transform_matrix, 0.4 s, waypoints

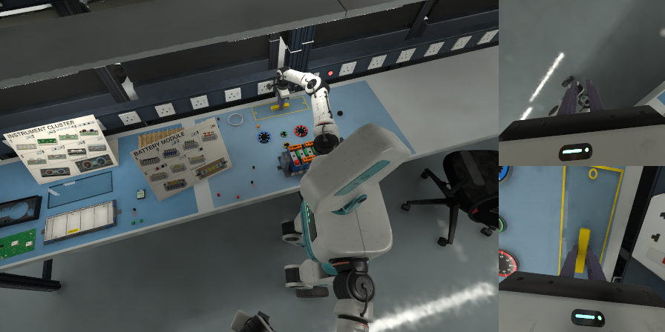R 156 -801 770, 1 -1 -100, 21 -98 1, 22. L 334 341 1064, 0 0 -100, 88 -48 0, 22. Base. Camera 329 295 2004, 2 -48 -87, -100 2 -3
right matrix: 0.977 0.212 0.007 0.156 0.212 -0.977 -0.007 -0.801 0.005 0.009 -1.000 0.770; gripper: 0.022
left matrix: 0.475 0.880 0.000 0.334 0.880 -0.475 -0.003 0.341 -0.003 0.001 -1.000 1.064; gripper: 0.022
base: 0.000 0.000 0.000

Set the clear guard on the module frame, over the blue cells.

right matrix: 0.967 0.256 0.010 0.131 0.256 -0.967 -0.009 -0.705 0.008 0.012 -1.000 0.860; gripper: 0.010
